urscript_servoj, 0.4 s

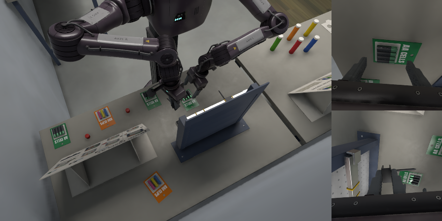R joints 118 56 -114 129 -73 2 60, 412 -193 1038, 18 6 -98, -96 -21 -19, 19. L joints 60 29 -94 117 -62 -29 76, 292 -35 861, 0 -34 -94, 100 1 0, 82. Torso joints 784. Base. Camera 770 -410 1828, -39 19 -90, 44 90 0
servoj([2.0576, 0.9802, -1.9952, 2.2594, -1.2745, 0.0423, 1.0409]) # right
rq_move(212) # right
servoj([1.0463, 0.5004, -1.6376, 2.0342, -1.0876, -0.5097, 1.3276]) # left
rq_move(65) # left
set_torso([0.784])
set_base([0.000, 0.000, 0.0000])

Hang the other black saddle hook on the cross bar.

servoj([2.2306, 0.4930, -2.0841, 1.9518, -1.2783, 0.3248, 1.3170]) # right
rq_move(219) # right
servoj([1.0475, 0.4995, -1.6362, 2.0362, -1.0905, -0.5097, 1.3311]) # left
set_base([0.000, 0.000, 0.0002])
